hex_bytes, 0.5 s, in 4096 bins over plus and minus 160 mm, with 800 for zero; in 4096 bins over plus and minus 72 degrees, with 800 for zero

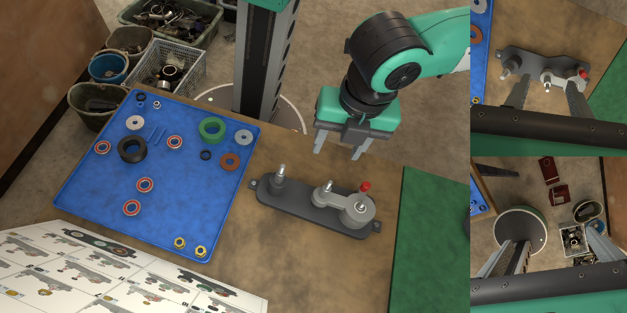R -435 312 689, 0 100 0, -90 0 45, 110. L 192 474 311, 1 100 0, 98 -1 -19, 54. Camera 1472, 3 85 52, 100 -4 0

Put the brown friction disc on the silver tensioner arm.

8018048028008008000008912658F68097F8B33815
